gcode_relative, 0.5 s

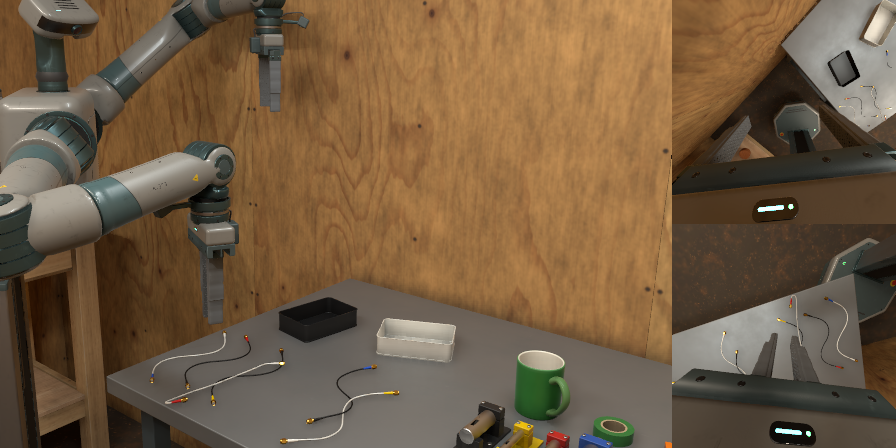R 331 -508 163, -1 0 -100, -17 99 0, 25. L 540 82 462, 0 0 -100, 0 -100 0, 128. Camera 225 -1673 625, 26 93 -25, 96 -26 1

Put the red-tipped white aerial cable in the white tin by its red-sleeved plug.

T1 G91 G1 X-25.1 Y1.9 Z-72.8 A-0.2 B-0.3 C2.7 S14.8
T2 G91 G1 X-0.1 Y0.3 Z0.0
